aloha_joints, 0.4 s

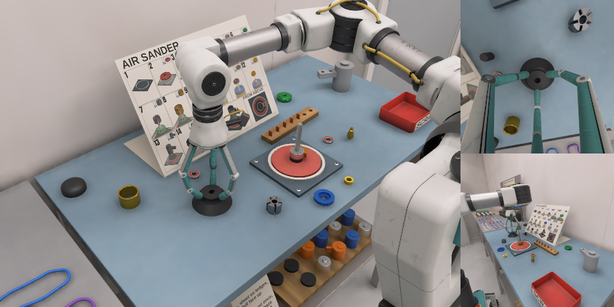R joints 102 16 -95 93 -84 86 121, 482 70 38, 0 0 -100, -71 71 0, 42, tips 0 -27 199, 24 14 199, -24 14 199. Torso joints 281. Base. Camera -90 494 705, 60 -51 -62, -65 -76 -1
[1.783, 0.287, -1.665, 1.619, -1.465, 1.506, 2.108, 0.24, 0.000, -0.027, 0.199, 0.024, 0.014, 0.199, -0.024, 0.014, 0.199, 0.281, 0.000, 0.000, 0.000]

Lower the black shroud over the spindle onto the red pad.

[1.876, 0.402, -1.597, 1.696, -1.376, 1.603, 2.079, 0.16, 0.000, -0.019, 0.197, 0.014, 0.008, 0.197, -0.015, 0.008, 0.196, 0.281, 0.000, 0.000, 0.000]
